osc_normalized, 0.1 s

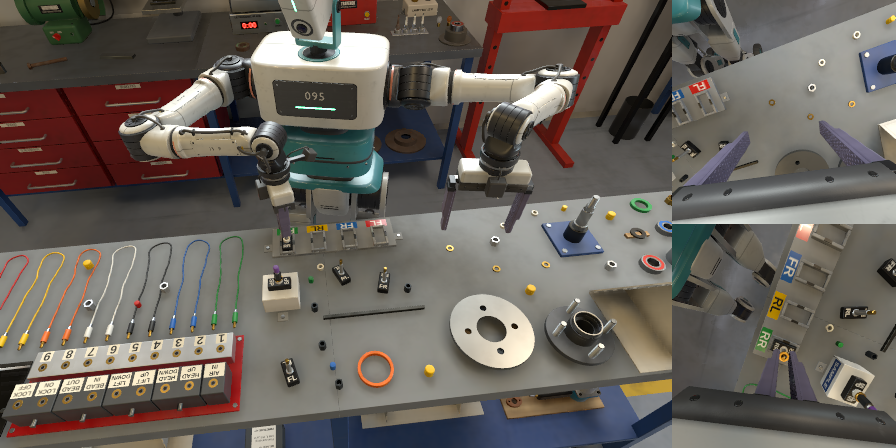R 370 -48 73, 0 0 -100, 88 47 0, 17. L 362 397 142, 0 0 -100, -7 100 0, 128. Base. Camera 1007 204 797, -67 -13 -73, -16 99 -3

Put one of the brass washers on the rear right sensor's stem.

[0.000, 0.001, -0.042, 0.000, 0.000, 0.000, 1.00, 0.000, 0.000, 0.000, 0.000, 0.000, 0.000, -1.00, 0.000, 0.000, 0.000]
